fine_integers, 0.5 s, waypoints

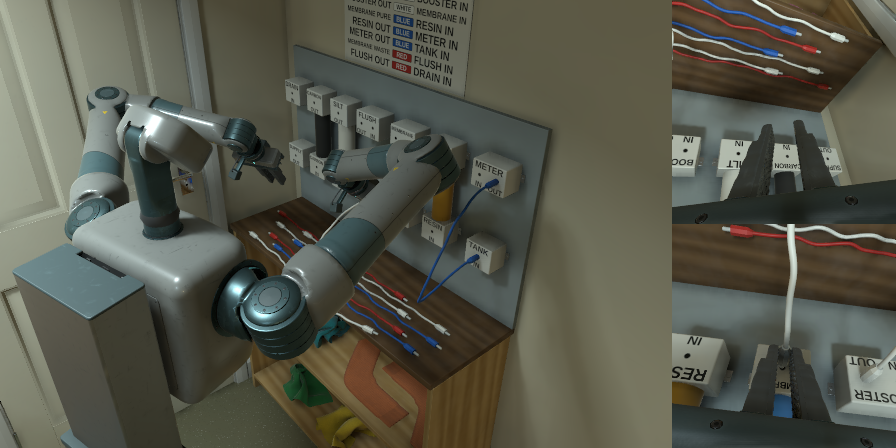R 751 -38 219, 61 -19 -77, 30 95 0, 15. L 665 288 278, 62 13 -77, -20 98 0, 25. Base. Camera -459 -746 1042, 69 50 -52, 58 -81 -2
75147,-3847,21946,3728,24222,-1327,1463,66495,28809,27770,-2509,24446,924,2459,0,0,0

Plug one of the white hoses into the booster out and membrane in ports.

76737,-4243,21942,3720,24218,-1319,1,66487,28829,27854,-2510,24446,924,2459,6,1,-1
